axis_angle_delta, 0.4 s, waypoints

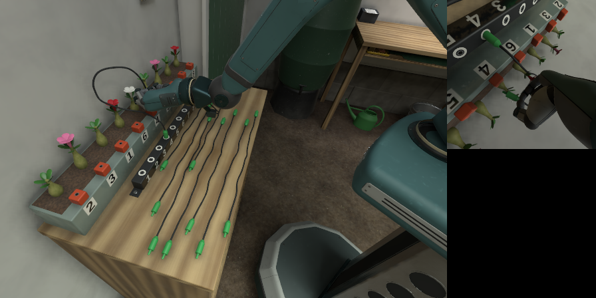R 641 390 998, 99 -1 -14, 0 99 -12, 0, tips 18 40 106, 19 50 107, 7 45 62. Base. Camera 112 580 1335, 50 -47 -72, -64 -77 6

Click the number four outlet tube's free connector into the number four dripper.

position: 0.3 0.3 -0.4; rotation: -0.95 -0.28 0.13 0.2; thumb: 0.0 0.6 -0.3; index: 0.1 -0.6 -0.3; middle: 0.0 -0.1 0.0
base: 0.0 0.0 0.0
